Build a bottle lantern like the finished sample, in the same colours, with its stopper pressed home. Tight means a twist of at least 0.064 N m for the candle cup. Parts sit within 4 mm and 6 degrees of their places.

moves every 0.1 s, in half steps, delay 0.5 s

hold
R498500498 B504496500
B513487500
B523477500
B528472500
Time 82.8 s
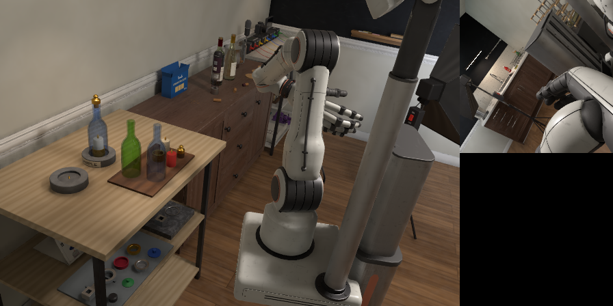C530 R609619550599511506505514401136t521485675i530648677m506649678r482650673l460647646e558563490

B526474500
B516483500
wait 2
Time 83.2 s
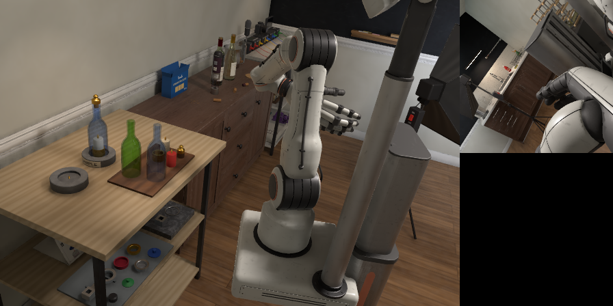C530 R606619553599511507505514401136t521485675i530648677m506649678r482650673l460647646e556563492

hold
hold
hold
hold
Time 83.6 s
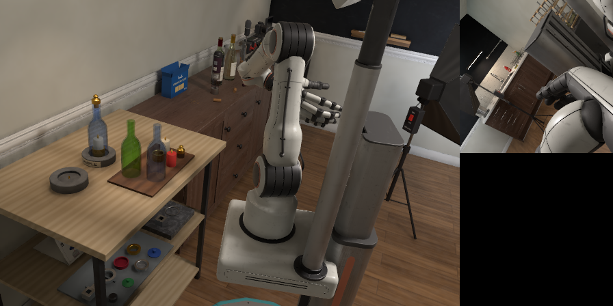C530 R597619565599511506505514401136t521484675i530648677m506649678r482650673l460647646e547563504

hold
hold
Rr500499500
Ri502500500m501500500r500474501l501492504
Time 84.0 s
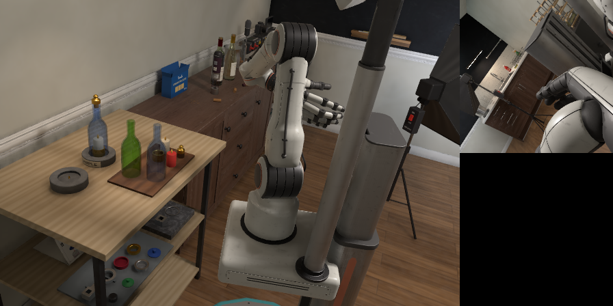C530 R598619564599511506505514401136t521484675i530648677m506649678r482650673l460647646e547563503

Ri503500500m502500500r501432485l504456509
Ri503500500m503500500r503412443l509416484
Rr503439428l509419444
Rr502476445l506458435
Rl501493460
Rl500502484
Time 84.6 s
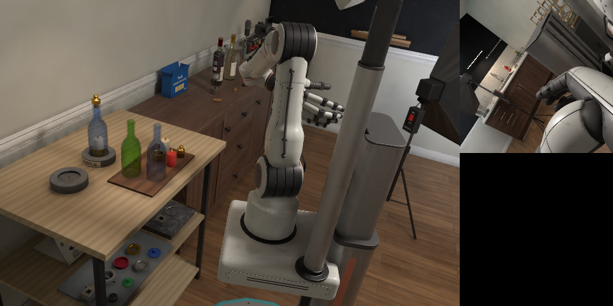C530 R598619564599511506505514401136t521485675i531648677m506649678r482634674l461642649e547563504

Rt500502501i500495501m500498500r501501493l501500493
R495496506496494500500t500507501i500489501m500492500
R491494513490486499500t500512502i500486501m500488500
R486492521484480499500t500514501i501489500m500488500r500500499
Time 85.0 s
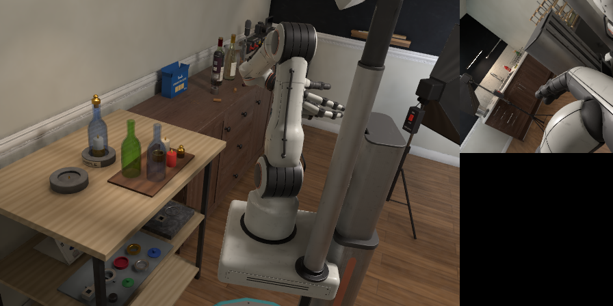C530 R598619564599511506505514401136t521484675i533648677m509649678r485556602l469554594e547563504

R484490527478474498500i501489500m500488500
R479490530476472496500i500489500m500488500
R477490532476472496500t500503498i500489500m500488500
R475490532476472496500t500508500i500489500m500488500
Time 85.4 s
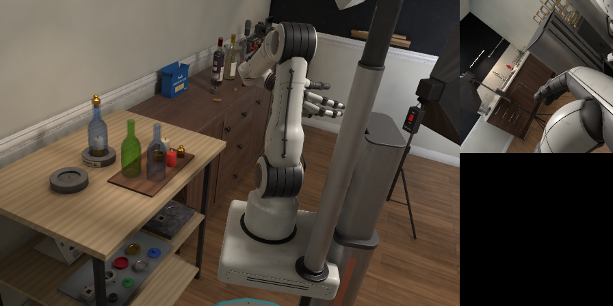C530 R598618565599511509508512401133t521488676i533640678m509644678r486557594l470555585e547563503

R473490532474472494500t500511500i500489500m500488500
R469492531474472494500t500512500i500489500m500488500
R467492533474472494500t500510500i500495500m500495500
R465492531474472494500t500510500i500496500m500495500
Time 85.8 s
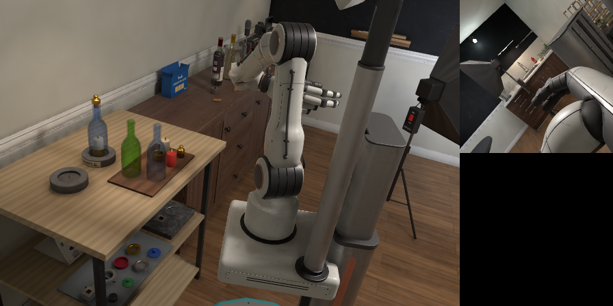C530 R594617572596512527527495404105t522501677i534625678m509628678r486557594l470555584e546563501

R463492531475472492500t500499500i500499500m500499500
R461494529475474492500t500508499i500493499m500493499r500500498l500500499
R459496528475474490500t500501500i500499500m500498500r499500500l500501500
R457496528475474490500t500505500
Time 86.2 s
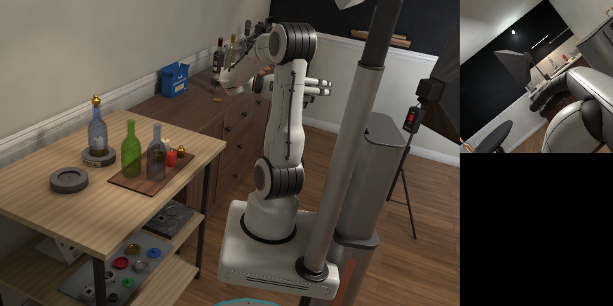C530 R587615580589516544546476415078t522513677i534611678m509613678r486557594l470555584e545562498

R455498526475474490500t500507500i500499500m500498500r500501500
R454498524475474490500t501520498i499492499m500491498r500501496l501500497
R452498522475476488500t500501500i500501500m501500500r501500500l501499500
R450500522473476488500r500500501
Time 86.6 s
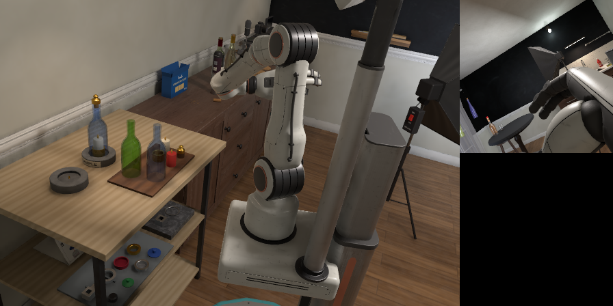C530 R580614587581520556559460430070t522518677i534608678m509610678r486557594l470555584e545562495

R450502522473476488500m500506501
R450502518473476486500l500500501
R448502515473476486500t500499500
R449504513473476486500
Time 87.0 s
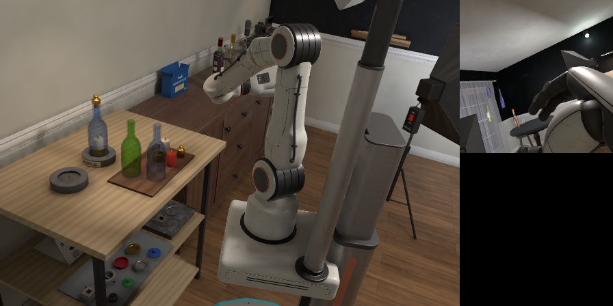C530 R570614594571526566566443452055t522529676i533605678m509605677r486558593l470556584e546561491

R451504514473478486500
R451506512473478486500
R449508509473478484500
R451508506473478484500
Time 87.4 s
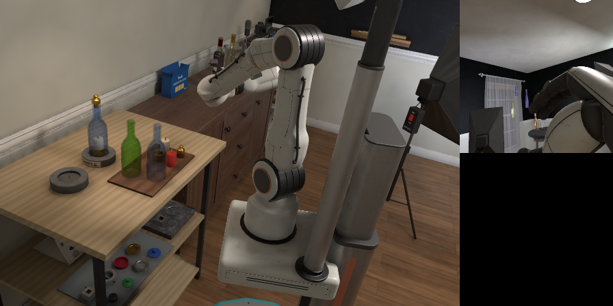C530 R556615599561535572565426480063t521524677i534608678m509609678r486557594l470555585e547561488

R451510506473478486500
R453510504473478486500
R454510502473480486500
R454510500471480485500
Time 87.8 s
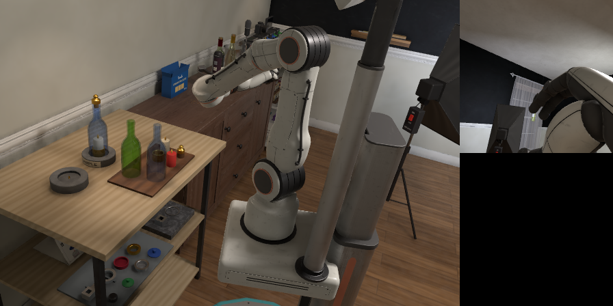C530 R545617602554543573557418507063t521524677i534608678m509609678r486557594l470555585e549561485

R454512500471480485500
R458512498471480485500
R458512498471478485500
R460512496471478487500
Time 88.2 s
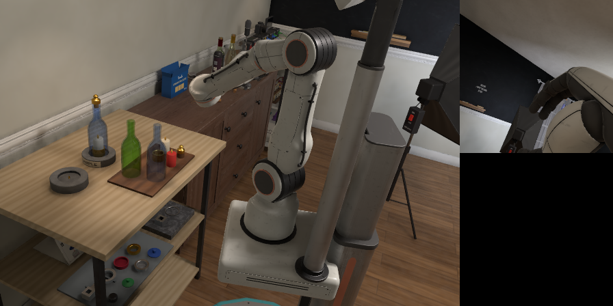C530 R534620604548551571543415532063t521524677i534608678m509609678r486557594l470555585e552561481

R460512494471480487500
R460512494471480489500
R460512494469478489500
R462510495469478491500
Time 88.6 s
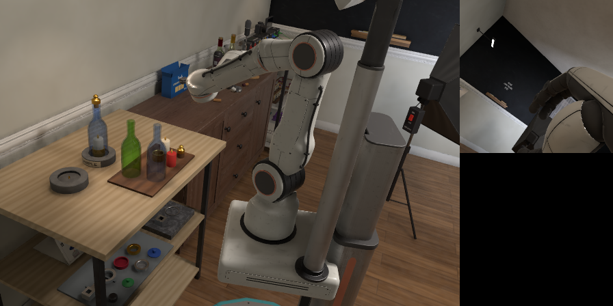C530 R525623603546559566529420552063t521524677i534608678m509609678r486557594l470555585e556561478

R463508493471478491500
R461506492470478493500
R460504494470478495500
R460502494472476496500
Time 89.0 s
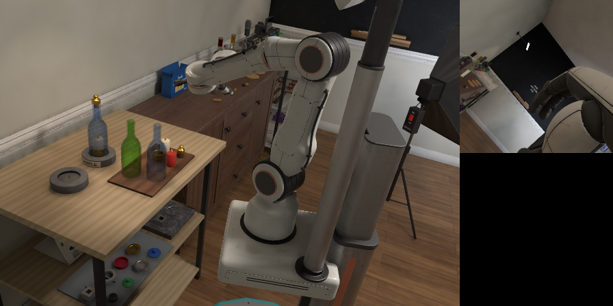C530 R515627602543570557508434574063t521524677i534608678m509609678r486557594l470555585e559562476

R460500496472474496500
R460498498472474496500
R458496500474474498500
R460498502474474498500
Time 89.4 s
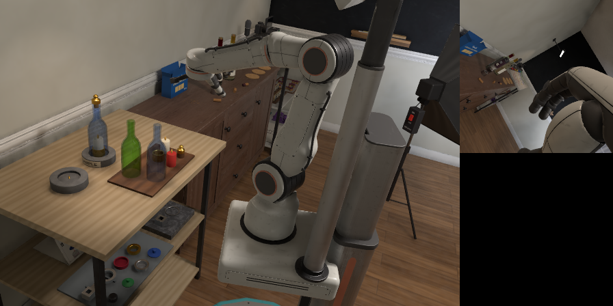C530 R507629600541578548493450586063t521524677i534608678m509609678r486557594l470555585e561562474

R461498505476474498500
R475498506486482499500
hold
hold
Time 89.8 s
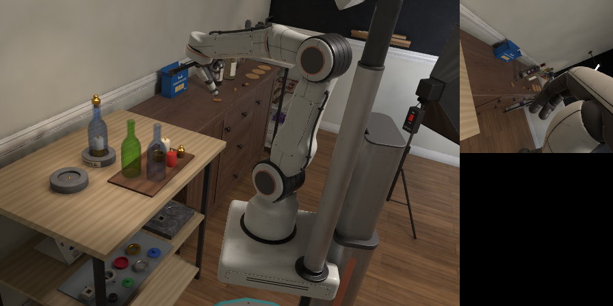C530 R497630599537585538473471592063t521524677i534608678m509609678r486557594l470555585e560562474

R502498498500500502500
hold
hold
R502500500
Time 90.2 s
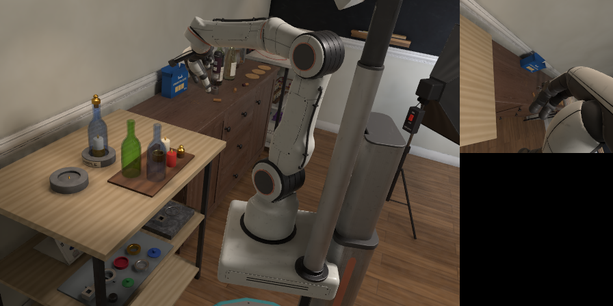C530 R489630599534589530456487589063t521524677i534608678m509609678r486557594l470555585e556561477

hold
hold
R502500498
hold
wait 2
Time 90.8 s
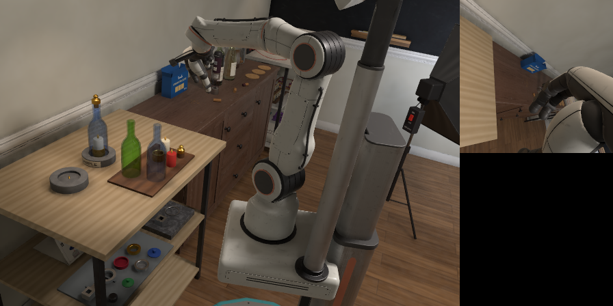C530 R489630599533590530456487589063t521524677i534608678m509609678r486557594l470555585e556561477

R486504505490488497500
R471508509480476494500
R465512515479470492500
R467516515479468492500
R471522515480468494500
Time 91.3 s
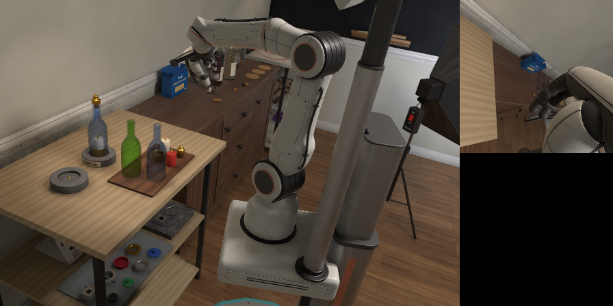C530 R489630599533590530456487589063t521524677i534608678m509609678r486557594l470555585e557561477

R473526514480470494500
R475532512480468494500
R475538512480466496500
R477540512482468496500
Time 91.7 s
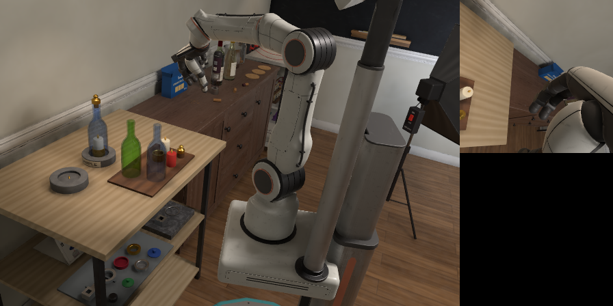C530 R483632601533591523441501580063t521524677i534608678m509609678r486557594l470555585e552561481

R479542510482468498500
R477546506482466500500
R478546504484466501500
R478548502484466503500
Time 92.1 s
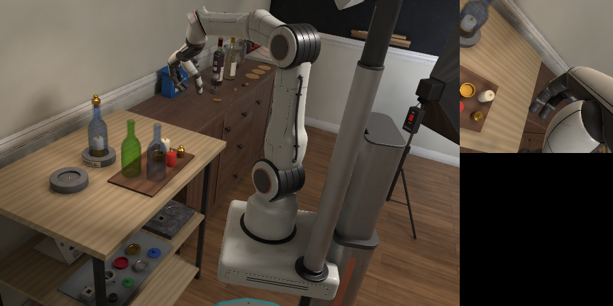C530 R477639603533593517423516562063t521524677i534608678m509609678r486557594l470555585e545561491

R480550502484466505500
R480550500485468507500
R478550498485468507500
R478550496487466509500
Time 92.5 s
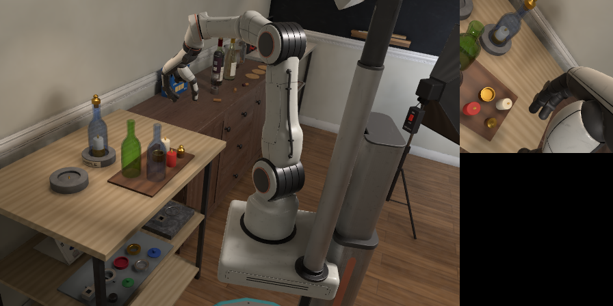C530 R472649605531594513411524538063t521524677i534608678m509609678r486557594l470555585e539563501

R478552496487466513500
R479550492487468515500
R479550492489468515500
R479548490490468517500
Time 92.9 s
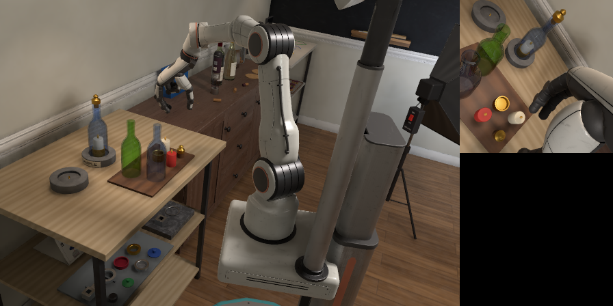C530 R466660605525596509404524511063t521524677i534608678m509609678r486557594l470555585e534567512

R479544490490472517500
R483536490493478515500
R489528493495484512500
R494512495497492508500
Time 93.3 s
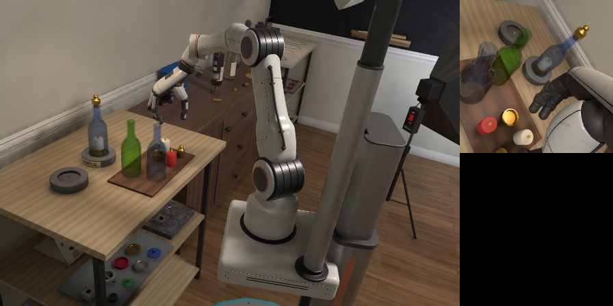C530 R460671604515599505403515483063t521524677i534608678m509609678r486557594l470555585e530572523

hold
hold
hold
hold
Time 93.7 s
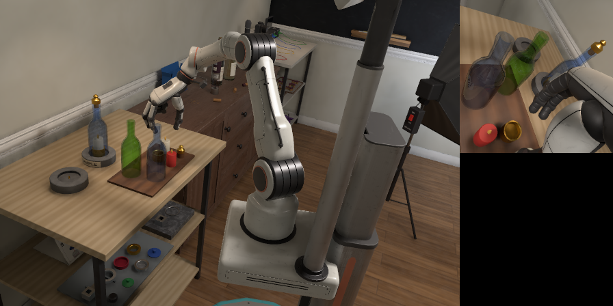C530 R456680602503600502406504465063t521524677i534608678m509609678r486557594l470555585e527578531

hold
hold
R500496496
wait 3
R496514496
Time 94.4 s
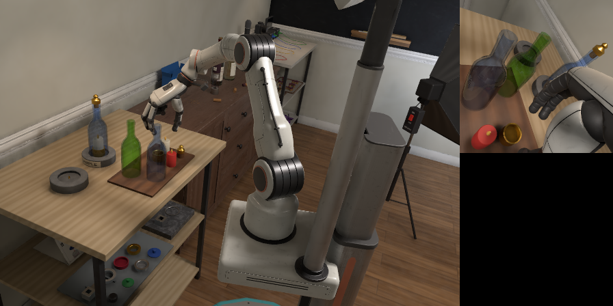C530 R455681602500600500408500462063t521524677i534608678m509609678r486557594l470555585e526579533

R491530493
R485548491
R483558488
R485566489
R487564491
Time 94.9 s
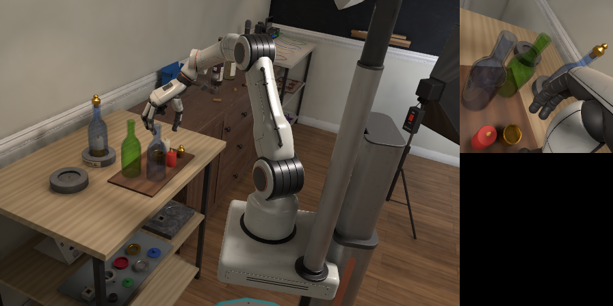C530 R454681602500600500408500462063t521524677i534608678m509609678r486557594l470555585e526579533

R493554493
R498542496
R502536498
R502530498
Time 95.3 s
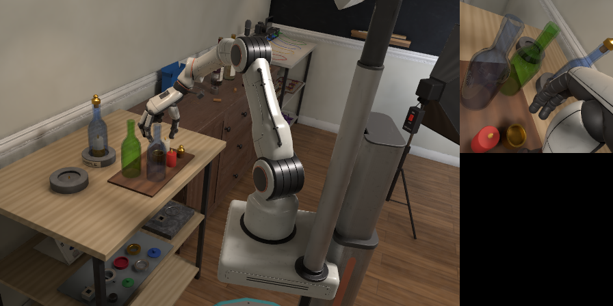C530 R451691600500600500408500462063t521524677i534608678m509609678r486557594l470555585e524582535

R502516498500498500500
R502502498
hold
hold
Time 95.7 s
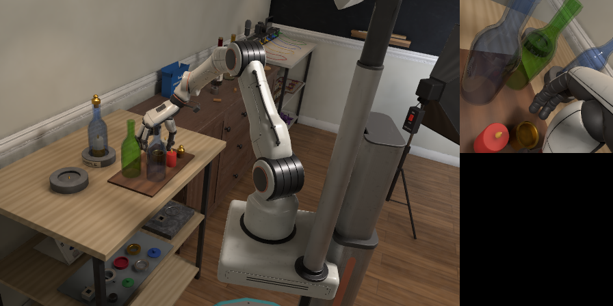C530 R449703599500600500408500462063t521524677i534608678m509609678r486557594l470555585e521586539

Rt500503500i500497500m500498500
Rt500505500i500495500m500495500
Rt500505500i500495500
Rt500505500i500495500m500495500
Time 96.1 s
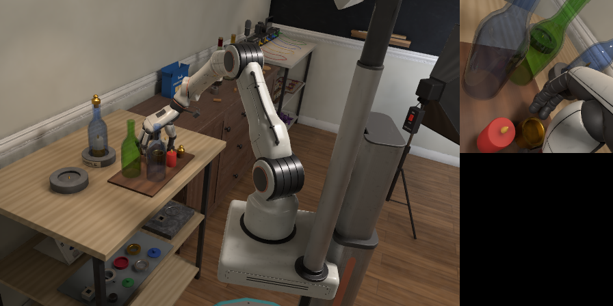C530 R449708599500600500408500461063t521524677i534608678m509609678r486557594l470555585e520588541

Rt500504500i500494500m500495500
Rt500504500i500494500
Rt500504500i500494500m500495500
Rt500499500i500494500m500495500
Ri500494500
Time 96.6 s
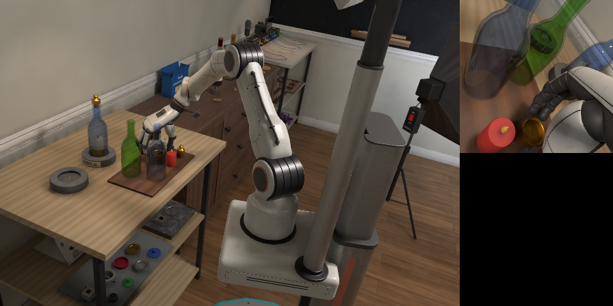C530 R449708599500600500408500461057t522527677i534605678m509606678r486557594l470555585e520588541

Ri500499500m500495500
Rm500495500
hold
Rt500506499i500496499m500500499
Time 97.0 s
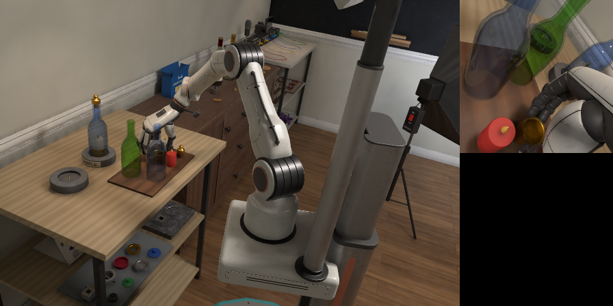C530 R450708599500600500408500461045t522532677i534597678m509599678r486557594l470555585e520588541

Rt500512498i499493498m500498498r500500497l500501497
Rt500517497i499491498m500495498r500500496l501501496
Rt501516497m500493498r500500496
R500496498i499491498r500500496l501501496
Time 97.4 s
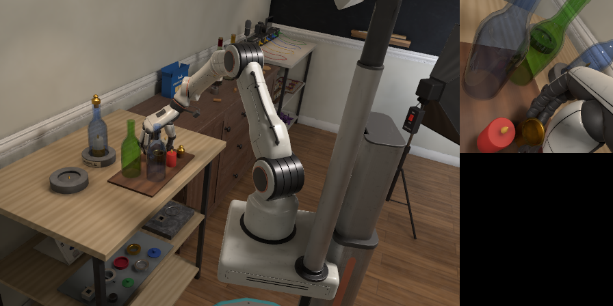C530 R449708599500600500408500461044t522529677i534595678m509594678r486557594l470555585e520588541

R500484498t501513498i499493499m500495499r500500496
R500470498t501511499i499494499m500496499r500500496l501501497
R502456498t501512498i499493498m500495498r500501496l500501497
R502450496t501511498i499493498m500495498r500501496l500501497
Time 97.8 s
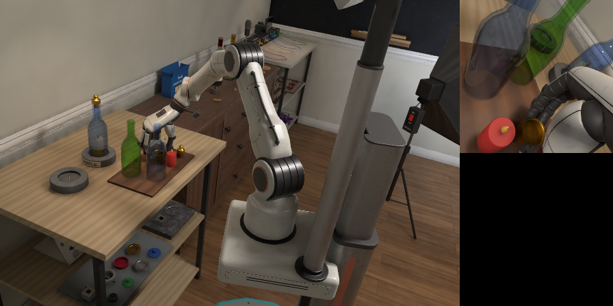C530 R450708599500600500408500461041t521532676i534593678m509594677r486557591l470556582e520588541

R500452498t501512498r500501496l500501497
R500462498t501514497i499492498m500494498r499501496l500501497
R500480498t502516497l500501497
Rr499502498
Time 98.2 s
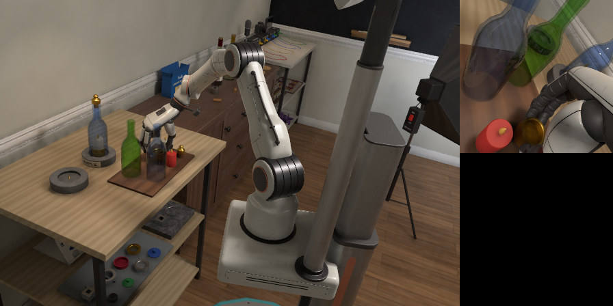C530 R449706599500600500408500461040t521532677i534593678m509594678r486557587l470557578e520587540

Ri498492498
Rr500502499
R500494498
R494480497
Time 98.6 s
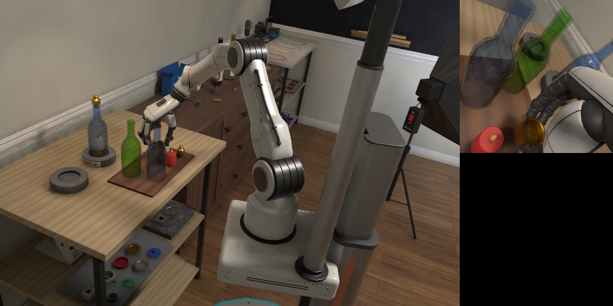C530 R449696599500600500408500461040t521532677i534593678m509593678r486558582l469559574e522584537

R484462497
R470442495
R457428492
R447416489
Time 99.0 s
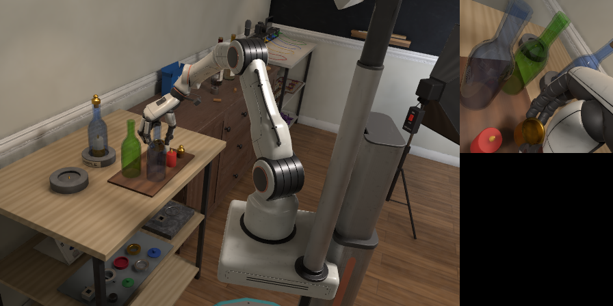C530 R449696599500600500408500461040t522532677i534593678m509593678r486560580l469559572e522584537

R443412485500500502500
R440412479
R438416474
R437420468
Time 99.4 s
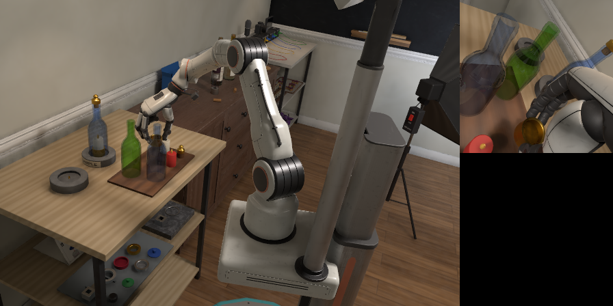C530 R447690599500600500408500461040t522532677i534593678m509593678r486561580l469559572e522582535

R435424460
R434434448500500502500
R435448438
R434468428
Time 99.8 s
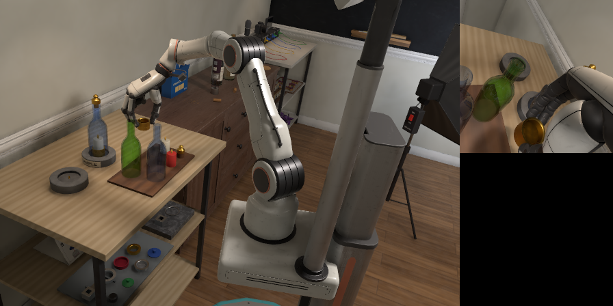C530 R433670596500600500408500461040t522532677i534593678m509593678r486561580l469559572e519581531

R433486422
R437512420
R439530422
R442546429
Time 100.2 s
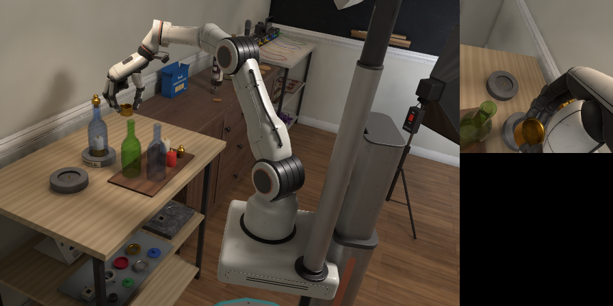C530 R419655588500600500408500461040t522532677i534593678m509593678r486561580l469559572e514581527

R446556435
R447566441
R448574449
R450580457
